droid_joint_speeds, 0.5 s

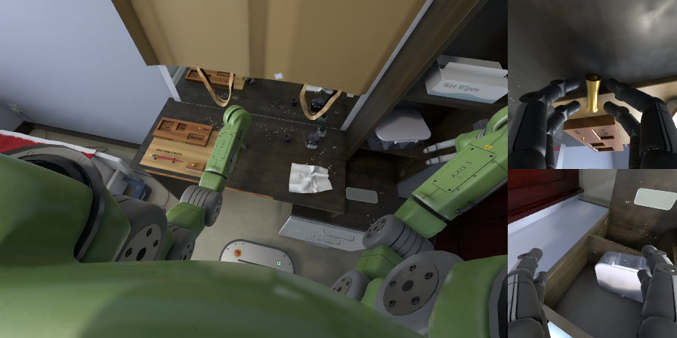R joints 32 -7 71 70 129 125 -1, 512 -504 294, 39 -39 -84, -11 88 -46, 126, tips 18 -74 147, 18 74 147, -18 74 147, -18 -74 147. L joints -4 0 35 64 17 -114 21, 546 254 28, 12 35 -93, -95 32 0, 34, tips 18 25 147, 18 -25 147, -18 -25 147, -18 24 147. Torso joints 706. Base. Camera 95 13 772, 44 10 -89, 22 -98 0

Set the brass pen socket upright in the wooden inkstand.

[0.00, 0.00, 0.00, 0.00, 0.00, 0.00, 0.00, 0.00, 0.000, 0.000, 0.000, 0.000, 0.000, 0.000, 0.000, 0.000, 0.000, 0.000, 0.000, 0.000, 0.00, 0.01, -0.02, -0.02, -0.02, 0.04, -0.01, 0.80, 0.000, -0.010, 0.001, 0.000, 0.011, -0.001, 0.000, 0.010, -0.001, 0.000, -0.009, 0.000, 0.000, 0.000, 0.000, 0.000]
